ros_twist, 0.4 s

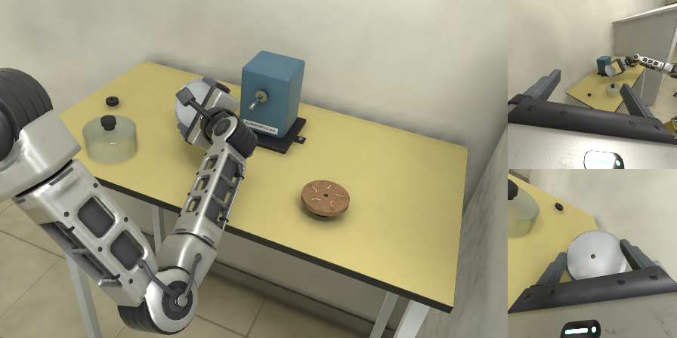R 457 -362 956, 85 48 -23, 44 -40 80, 98. L 347 189 1221, 40 -91 -7, -84 -33 -43, 110. Camera -350 -518 1436, 79 3 -61, 9 -99 7

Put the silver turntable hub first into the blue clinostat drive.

right_twist: {linear: {x: -0.068, y: -0.102, z: 0.014}, angular: {x: -0.39, y: -0.57, z: 0.07}}
right_gripper: {position: 0.088}
left_twist: {linear: {x: 0.000, y: 0.000, z: 0.000}, angular: {x: 0.00, y: 0.00, z: 0.00}}
left_gripper: {position: 0.110}
